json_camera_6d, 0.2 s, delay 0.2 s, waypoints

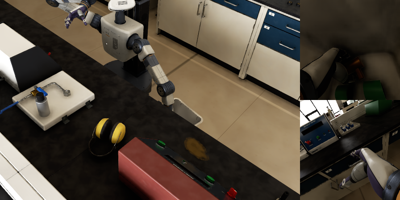R -473 -486 2012, 15 96 -23, -98 12 -15, 96, tips 15 -12 123, 21 106 124, 4 106 125, -13 107 122, -28 104 102. L 196 287 2472, 0 74 68, -40 62 -68, 54, tips 12 -12 124, 21 -81 126, 4 -81 126, -13 -79 121, -27 -93 108. Camera 1939, 6 -72 -70
{"right": {"position": [-0.473, -0.486, 2.012], "rotation": [0.119, -0.252, -0.960, -0.982, 0.116, -0.152], "gripper": 0.096, "thumb": [0.015, -0.012, 0.123], "index": [0.021, 0.106, 0.124], "middle": [0.004, 0.106, 0.125], "ring": [-0.013, 0.107, 0.122], "little": [-0.028, 0.104, 0.102]}, "left": {"position": [0.196, 0.287, 2.472], "rotation": [0.918, 0.265, -0.296, -0.397, 0.621, -0.676], "gripper": 0.054, "thumb": [0.012, -0.012, 0.124], "index": [0.021, -0.081, 0.126], "middle": [0.004, -0.081, 0.126], "ring": [-0.013, -0.079, 0.121], "little": [-0.027, -0.093, 0.108]}}

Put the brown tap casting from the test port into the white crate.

{"right": {"position": [-0.474, -0.487, 2.012], "rotation": [0.121, -0.263, -0.957, -0.981, 0.116, -0.156], "gripper": 0.096, "thumb": [0.015, -0.012, 0.123], "index": [0.021, 0.106, 0.124], "middle": [0.004, 0.106, 0.125], "ring": [-0.013, 0.107, 0.122], "little": [-0.028, 0.104, 0.102]}, "left": {"position": [0.199, 0.240, 2.426], "rotation": [0.921, 0.259, -0.292, -0.390, 0.623, -0.678], "gripper": 0.053, "thumb": [0.015, -0.013, 0.124], "index": [0.022, -0.081, 0.126], "middle": [0.003, -0.082, 0.126], "ring": [-0.012, -0.081, 0.121], "little": [-0.027, -0.084, 0.109]}}
